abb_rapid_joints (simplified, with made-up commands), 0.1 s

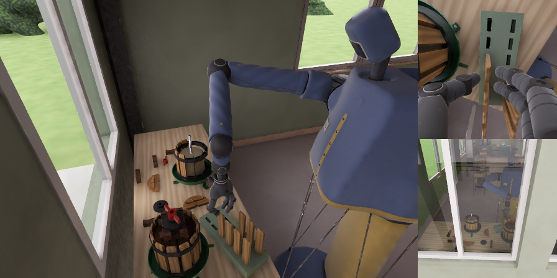R joints 100 4 -112 111 -67 1 -30, 576 145 235, 0 0 -100, -70 -71 0, 24, tips 0 -24 176, 15 23 178, -15 23 178. Torso joints 777. Base. Camera 471 882 1095, 17 -83 -54, -98 -18 -4
MoveAbsJ [99.6,4.3,-112.0,110.9,-67.1,1.2,-30.5], v10, fine, tool0;
g_MoveTo 24.2;
Set_thumb [0.0,-24.1,176.5];
Set_index [15.2,22.6,178.3];
Set_middle [-15.2,22.7,177.9];
Set_torso [776.5];
Set_base [0.0,0.0,0.0];

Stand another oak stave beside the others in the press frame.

MoveAbsJ [99.4,4.3,-112.2,110.8,-67.0,1.1,-30.7], v20, fine, tool0;
g_MoveTo 22.4;
Set_thumb [0.0,-22.1,176.5];
Set_index [15.2,20.1,178.3];
Set_middle [-15.2,20.6,177.9];
Set_base [0.0,0.1,0.0];
